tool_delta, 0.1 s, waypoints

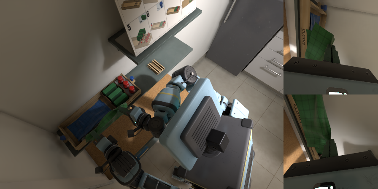R -126 714 274, -79 33 51, -24 -94 24, 2. L -243 715 157, -72 34 61, -25 -94 23, 2. Base. Camera 1978, -4 90 44, 100 4 0

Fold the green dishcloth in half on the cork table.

R499500499501500501498 L499501499500500500498 B507519500
